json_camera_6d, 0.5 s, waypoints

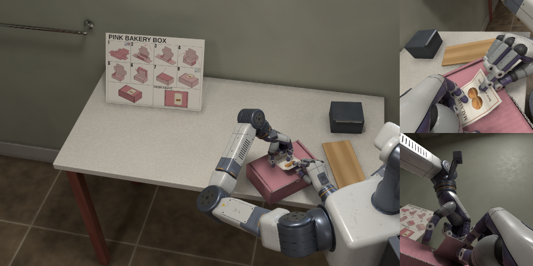R 339 113 1862, -51 -28 81, -13 -91 -39, 0, tips 15 38 125, 17 50 125, 6 45 62, -10 43 56, -22 42 51. L 290 100 1894, 10 89 45, -87 29 -39, 33, tips 15 -13 125, 15 -79 125, 6 -43 74, -10 -41 66, -21 -39 60. Camera 1540, -5 -69 -72
{"right": {"position": [0.339, 0.113, 1.862], "rotation": [-0.849, 0.306, -0.430, -0.131, -0.911, -0.391], "gripper": 0.000, "thumb": [0.015, 0.038, 0.125], "index": [0.017, 0.050, 0.125], "middle": [0.006, 0.045, 0.062], "ring": [-0.010, 0.043, 0.056], "little": [-0.022, 0.042, 0.051]}, "left": {"position": [0.290, 0.100, 1.894], "rotation": [0.476, 0.357, -0.804, -0.874, 0.293, -0.387], "gripper": 0.033, "thumb": [0.015, -0.013, 0.125], "index": [0.015, -0.079, 0.125], "middle": [0.006, -0.043, 0.074], "ring": [-0.010, -0.041, 0.066], "little": [-0.021, -0.039, 0.060]}}

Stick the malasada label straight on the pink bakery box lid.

{"right": {"position": [0.338, 0.112, 1.863], "rotation": [-0.851, 0.304, -0.428, -0.126, -0.910, -0.395], "gripper": 0.016, "thumb": [0.015, 0.023, 0.123], "index": [0.015, 0.067, 0.125], "middle": [0.006, 0.044, 0.069], "ring": [-0.010, 0.041, 0.060], "little": [-0.022, 0.041, 0.054]}, "left": {"position": [0.288, 0.105, 1.898], "rotation": [0.482, 0.354, -0.802, -0.872, 0.279, -0.401], "gripper": 0.035, "thumb": [0.015, -0.014, 0.125], "index": [0.014, -0.084, 0.125], "middle": [0.006, -0.043, 0.074], "ring": [-0.010, -0.041, 0.066], "little": [-0.021, -0.039, 0.060]}}
